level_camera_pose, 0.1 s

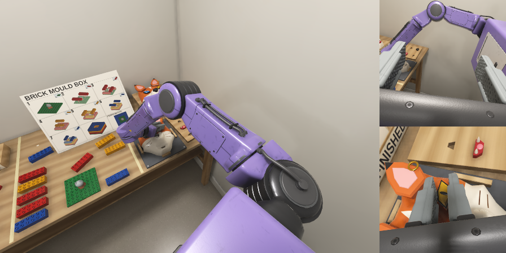R -152 617 565, 45 57 69, 84 1 -55, 18. L -381 192 -61, 71 7 70, 70 1 -71, 94. Base. Head -45 48. Camera 700, 0 74 67, 100 0 0
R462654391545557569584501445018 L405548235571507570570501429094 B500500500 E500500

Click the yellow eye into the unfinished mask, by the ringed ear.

R462659391545558568584500445000 L404548236571507570570501429094
